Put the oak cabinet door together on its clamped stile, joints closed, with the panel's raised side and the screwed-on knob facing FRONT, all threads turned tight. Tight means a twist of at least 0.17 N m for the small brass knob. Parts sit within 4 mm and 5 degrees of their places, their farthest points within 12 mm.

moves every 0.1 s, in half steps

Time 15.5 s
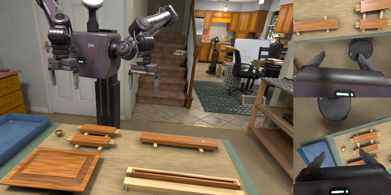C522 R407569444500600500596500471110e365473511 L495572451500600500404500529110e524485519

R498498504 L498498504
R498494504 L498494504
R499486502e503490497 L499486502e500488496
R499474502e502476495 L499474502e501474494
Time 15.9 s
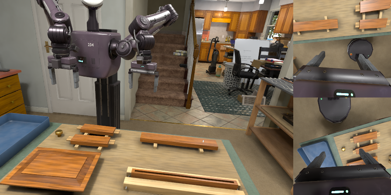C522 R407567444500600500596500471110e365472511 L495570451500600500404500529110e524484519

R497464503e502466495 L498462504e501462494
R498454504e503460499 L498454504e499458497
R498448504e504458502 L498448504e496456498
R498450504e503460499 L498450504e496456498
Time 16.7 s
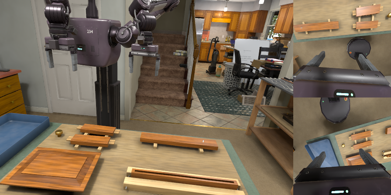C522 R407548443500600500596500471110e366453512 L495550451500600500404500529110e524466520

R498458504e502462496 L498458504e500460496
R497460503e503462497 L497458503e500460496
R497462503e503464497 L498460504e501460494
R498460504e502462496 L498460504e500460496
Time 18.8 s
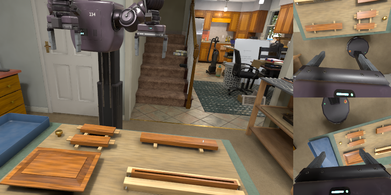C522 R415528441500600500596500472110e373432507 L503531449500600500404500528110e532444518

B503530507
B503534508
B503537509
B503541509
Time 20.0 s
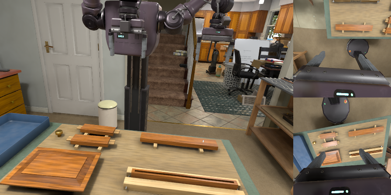C522 R483528421500600500598500482110e434432483 L569531438500600500402500519110e591444509

B504555513
B504555512
B505554512
B505552512
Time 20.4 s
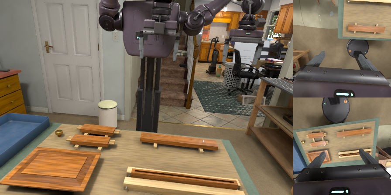C522 R511528415500600500599500486110e460432475 L597531435500600500401500515110e616444507

B504551512
B504550511
B504547511
B504544510
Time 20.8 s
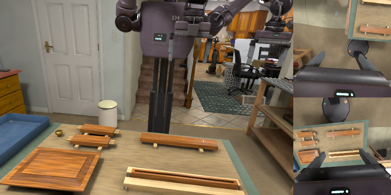C522 R537528410500600500599500489110e483431469 L622531433500600500401500511110e638444506

B503541509
B503537508
B503533508
B502530507
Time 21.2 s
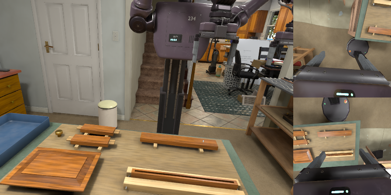C522 R557528407500600500600501492110e501431464 L641531433500600500400500509110e655444505

B502526506
B502521505
B502516504
B501512503
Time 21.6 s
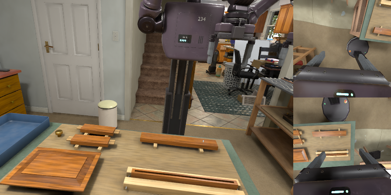C522 R568528406499600500600501493110e512431462 L652531433500600500400500507110e665444506

B500507501
hold
hold
hold
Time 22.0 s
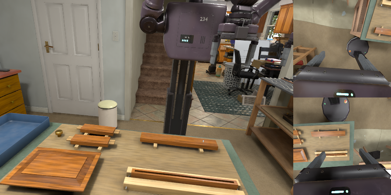C522 R570528406500600500600500494110e514431462 L654531433500600500400500507110e667444506

hold
hold
R499500502500500500460 L499500502500500500462
R487504505500504500460 L493506501497504501500
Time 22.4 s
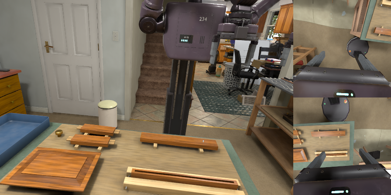C522 R570528405500600500600500494110e514432462 L654531433500600500400500507110e667444506

R471510507500510500460 L483512499496508505500
R446520509500518500500 L468524494494514508500
R425532510500526500500 L457538489491520511500
R412540511500532500460 L449548486487526514500
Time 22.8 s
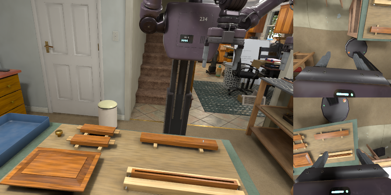C522 R559533407500600501598500480084e506431461 L648537431493600496402494517072e671449505

R407542513500536500468 L446552484486528516500
R406542515500536500500e425512482 L445552486486528516500
R404542514500536500500e412524476 L445552486486528516500
R402542513500536500500e406536475 L443552485486530516500
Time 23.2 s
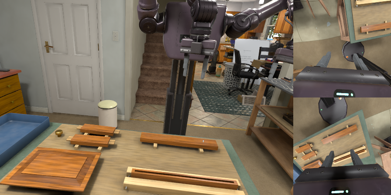C522 R538543409500600501589500454052e489433458 L636549427479597489409485539072e677457502

R402544513500536500500e401546476 L445552486486530516500
R404544514499534502500e399556481 L445552486486528516500
R404542514499534502500e400566488 L444554488486528516500
R404542514500536500500e400572499 L446554489486528516500
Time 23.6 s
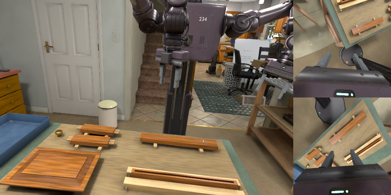C522 R517553412500600500573500432052e465446454 L624562423465592486423480561072e682467495

R405542512500536500500e404576509 L446550489485528515500
R404544514499536502500e410582519 L446552489486530516500
R404544514499536502500e417584529 L446552489486530516500
R405542512500536500500e430574539 L446550489486528518500
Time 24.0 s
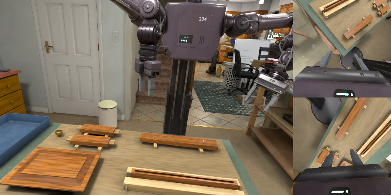C522 R496563414500600500551500414052e444464459 L612574420450586486442479578072e685484487

R404544514500536500500 L445550491486528516500
R404544514499536502500 L446552489486528516500
R405542512499536502500e459548547 L448552490486528516500
R405542512500534500500e463554549 L447552491486530516500
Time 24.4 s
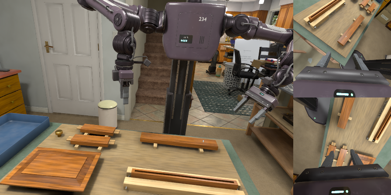C522 R475573417500600500525500403052e433475471 L600586417437577490463481591072e684508483

R405544512500534500500e471552546 L447550491486530516500
R405544512499536502500e475546546 L446550489486528516500
R405542512499536502500e482538540 L448550490486528516500
R407542513500536500500e487532534 L449552490485528515500
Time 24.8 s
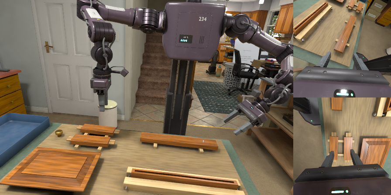C522 R453583419500600500498500400052e427486482 L587598414426567498487488598072e676527477

R408542514500536500500e490530528 L449550490485528515500
R407542513499536502500e493524521 L453546492487526514500
R405542512499536502500 L461540494490524513500
R407542513500536500500 L474530495491516509500
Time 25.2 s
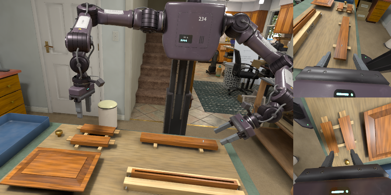C522 R432593421500600500470500405052e425492488 L577608412420559508508497600072e666538468

R409542512500534500500 L486516498494510504500
R409540512499534502500 L495506502
R411540513499534502500
R423546511497530501500
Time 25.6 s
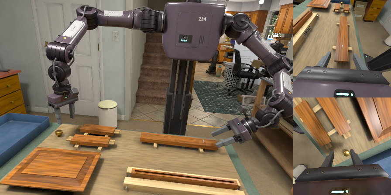C522 R411603424500600501445501416052e425494486 L574611412419558510513500599072e663539466

R439548508497524501500 L502500501
R467540505499514502500
R492528503
R502514501
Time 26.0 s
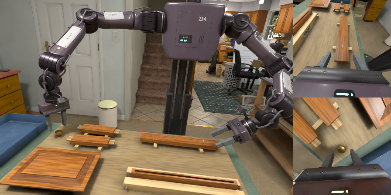C522 R402612425500600500436500423052e427497480 L574611411419558510512500599072e663539465

hold
hold
hold
hold
hold
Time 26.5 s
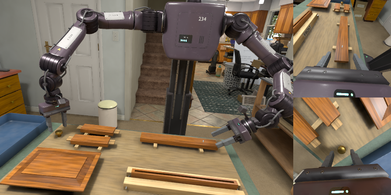C522 R402613425500600500436500423052e427498480 L574611412419558510512500599072e663539466

R503496503
R505494504 L503498503
hold
hold
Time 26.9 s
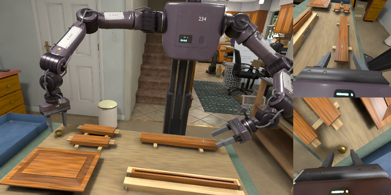C522 R402612425500600500436500423052e427497481 L575611412419558510512500599072e663539466

hold
hold
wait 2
R501506503
R501516503
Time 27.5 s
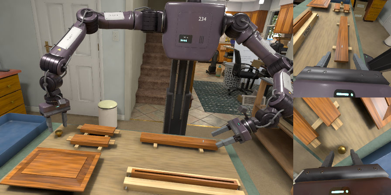C522 R402614425500600500436500423052e427498480 L575611412419558510512500599072e663539466

R502526501
R503532499500500500460
R502528501500500500460
R501520503500500500460
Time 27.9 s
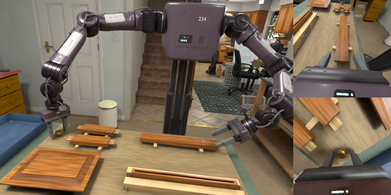C522 R402621425500600500436500423044e428501476 L575611412419558510512500599072e663539466

R501508503
R503500503500500500463
hold
hold
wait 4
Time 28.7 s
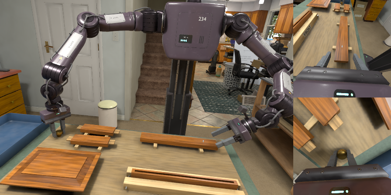C522 R402621425500600500436500423029e429502476 L575611412419558510512500599072e663539466

R502484501
R504466502
R513444501500498500500e491484531
R528428502500494500500
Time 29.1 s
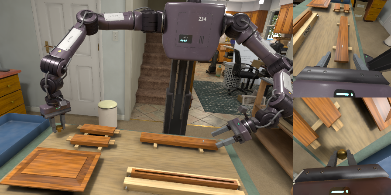C522 R404613425500600500437500422029e427499480 L574611412419558510512500599072e663539466

R560444498500484500500
R592470495500474500500
R605488495500470500500
R609494492500470500500
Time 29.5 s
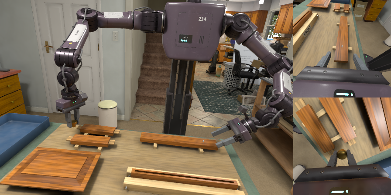C522 R423607423500600500454500411029e425496486 L575611412419558510512500599072e663539466

R609496492500470500500
R607496495500470500500
R607494495501470498500e508498467
R608494494501470498500e513498457
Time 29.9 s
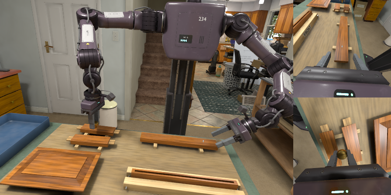C522 R447606421500600500476500403029e426496482 L575611412419558510512500599072e663539466

R608494494500470500500e517500448
R607496495500470500500e522500442
R608494494500470500500e525502439
R608494494500470500500e532504433
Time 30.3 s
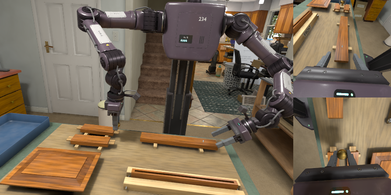C522 R471605420500600500499500400029e431496470 L575611412419558510512500599072e663539466

R605496495500470500500e537504431
R605494495499470497500e544504432
R608494494499470497500e554508428 L501500503
R608496494500470500500e562508425
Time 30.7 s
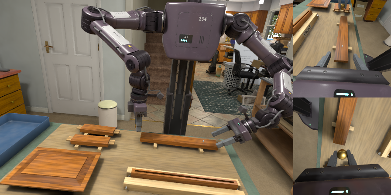C522 R495604418500600500522500403029e440497455 L575611412419558510512500599072e663539466

R605496495500470500500
R605494495500470500500
R605494495500470500500
R604494494498470499500
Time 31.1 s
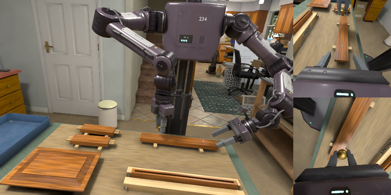C522 R519604416500600500545500410029e456499440 L575611412419558510512500599072e663539466

R605496495498470499500
R605496495500470500500
R605494495500470500500e601496460
R604494494499470497500e600488468
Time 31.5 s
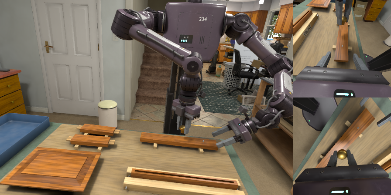C522 R543603414500600500564500423029e476500430 L575611412419558510512500599072e663539466

R604494494501470498500
R596498495500472500500
R573512498498480499500
R545528498498488499500
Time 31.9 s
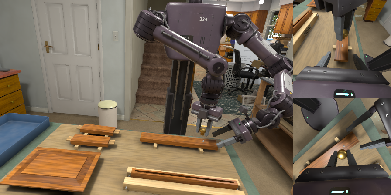C522 R562605413500600500577500436029e497500427 L575611412419558510512500599072e663540466

R518532499
R504526502501498498500
R497514503
hold
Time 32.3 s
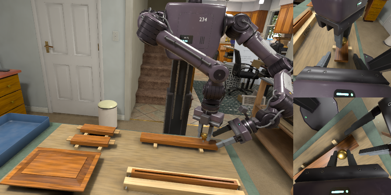C522 R564610413500600501578500438029e500504427 L575611412419558510512500599072e663540466

hold
hold
hold
R497498501
R495498502
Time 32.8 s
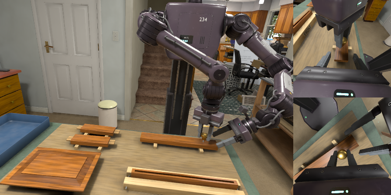C522 R564610413500600500578500438029e500504427 L575611412419558510512500599072e663540466

hold
hold
hold
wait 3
R499502502 L492506503
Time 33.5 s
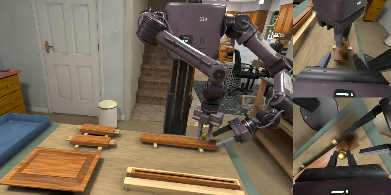C522 R563610413500600500578500438029e500503427 L575611412419558510512500599072e663540466

R499506502 L483516503
R499508502 L476524505
R499506502 L476526505
R498506504 L479524504500500500500
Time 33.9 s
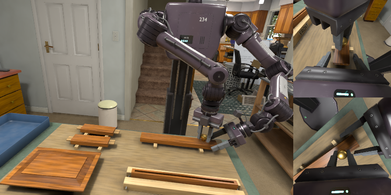C522 R564612413500600501578500438029e501504427 L570617412419558510512500599072e660543465

R498506504 L483520503
R498504504 L488510503
hold
R497500501499500502500 L499500502
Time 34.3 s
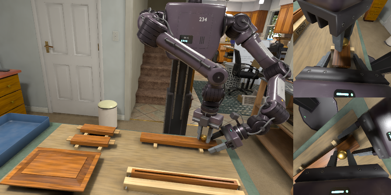C522 R564612413500600500578500438029e501505427 L568619412419558510512500599072e658544464

hold
hold
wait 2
L497498503
L495496502
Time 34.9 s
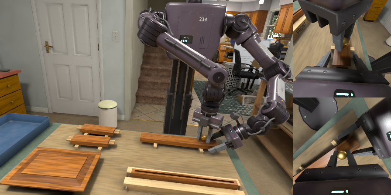C522 R564612413500600500578500438029e501505427 L568619412419558510512500599072e658544464

hold
hold
hold
R497500503500546500500 L499500502499500502460
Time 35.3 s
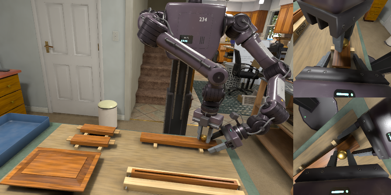C522 R564612413500600500575500434029e501505427 L568618412419557510512500599072e658544464

R497502503500592500500 L499500502499500502460
R498500504500606500500 L498498504500500500460
R498500504500608500500
R498500504501608498500
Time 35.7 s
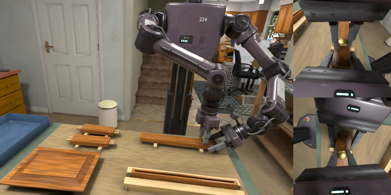C522 R563612413500600500503500400029e498512429 L568619412418557510512500599053e658544464

R498502504501608498500 L499500502500500500460
R497502501500608500500 L498500504500500500460
R497502501500608500500e499514506 L498500504500500500490
R498502499501608498500e502500501 L498500504500500500490
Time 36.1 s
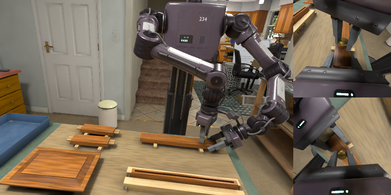C522 R564612414500600500429500430029e497517431 L568618412418557510512500599049e658544464

R498502499500608500500e502502501 L498500504500500500490
R498502499498608499500e502502501
R498502499498608499500e499502502
R496502498498608499500e502502501
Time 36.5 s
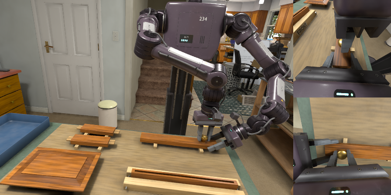C522 R564612414500600500400500505029e497518431 L568619412418557509512501599049e657544464

R496502498498610499500e500500500
R496502498498608499500e500502500
R496502498498608499500e500500500
R496502498498608499500e502502501
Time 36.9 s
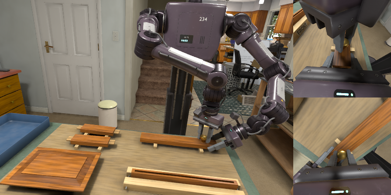C522 R564612414500600500437499577029e497518431 L568619412418557509512501599049e658544464

R496502498498608499500e502502501
R494502499498608499500e500500500
R494502499498608499500e500502500
R494502499498610499500e500500500
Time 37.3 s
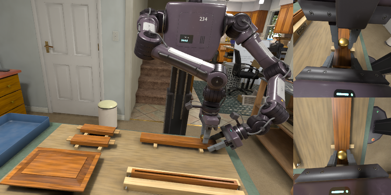C522 R564612413500600501515499599029e497518431 L568619412418557509512501599049e658544464

R494502499498608499500e502504501
R494502499499608502500e502502501
R495502502499608502500e504500500
R495502502499608502500e502502501
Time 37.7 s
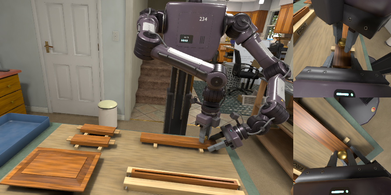C522 R564612413500600500583500556029e497518431 L568619412418557509512501599049e658544464

R495502502500608500510
R495502502500608500509
R495502502499600502500
R495502502499562502500
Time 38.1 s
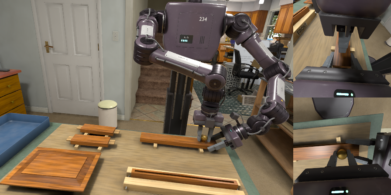C522 R563613413500600500599500483037e496523433 L568619412418557509512501599049e658544464

R497502503500514500500
R501498503500456500500e508482493
R499498502500412500500
R499498502500394500500
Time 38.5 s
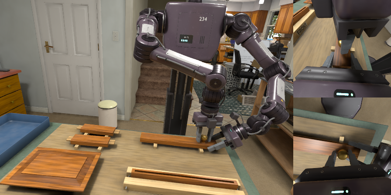C522 R563613413500600500597500524038e496521432 L568619412418557509512501599049e658544464

R498498504500392500500e508468488
R499498502500390500500
R499498502500390500500
R498498504500392500500
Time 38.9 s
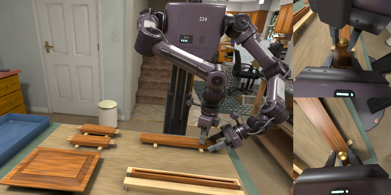C522 R564613413500600500546500589038e498514430 L568619412418557509512501599049e658544464

R499498502500392500500e515464491
R499498502500392500500
R499498502500392500500
R497498503500392500500e518464495
